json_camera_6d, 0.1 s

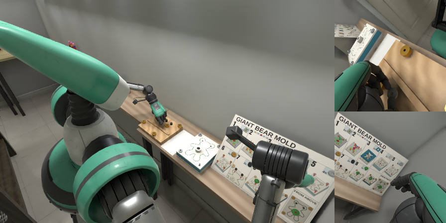R 263 190 467, 3 80 60, 83 -35 43, 96, tips 15 -12 123, 21 106 124, 4 106 125, -13 107 122, -28 104 102. L -47 72 1189, 19 73 66, -48 -51 71, 7, tips 17 -30 106, 18 -61 109, 6 -43 71, -10 -40 63, -21 -39 57. Base. Camera 810, -3 -80 -60
{"right": {"position": [0.263, 0.190, 0.467], "rotation": [-0.552, -0.487, 0.677, 0.833, -0.353, 0.425], "gripper": 0.096, "thumb": [0.015, -0.012, 0.123], "index": [0.021, 0.106, 0.124], "middle": [0.004, 0.106, 0.125], "ring": [-0.013, 0.107, 0.122], "little": [-0.028, 0.104, 0.102]}, "left": {"position": [-0.047, 0.072, 1.189], "rotation": [-0.856, 0.448, -0.258, -0.482, -0.513, 0.710], "gripper": 0.007, "thumb": [0.017, -0.030, 0.106], "index": [0.018, -0.061, 0.109], "middle": [0.006, -0.043, 0.071], "ring": [-0.010, -0.040, 0.063], "little": [-0.021, -0.039, 0.057]}, "base": [0.000, 0.000, 0.000]}

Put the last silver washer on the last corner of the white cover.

{"right": {"position": [0.263, 0.191, 0.466], "rotation": [-0.552, -0.487, 0.677, 0.833, -0.353, 0.425], "gripper": 0.096, "thumb": [0.015, -0.012, 0.123], "index": [0.021, 0.106, 0.124], "middle": [0.004, 0.106, 0.125], "ring": [-0.013, 0.107, 0.122], "little": [-0.028, 0.104, 0.102]}, "left": {"position": [-0.031, 0.065, 1.149], "rotation": [-0.856, 0.448, -0.258, -0.482, -0.513, 0.710], "gripper": 0.004, "thumb": [0.017, -0.032, 0.105], "index": [0.018, -0.058, 0.107], "middle": [0.006, -0.043, 0.069], "ring": [-0.010, -0.040, 0.061], "little": [-0.021, -0.040, 0.055]}, "base": [0.000, 0.000, 0.000]}
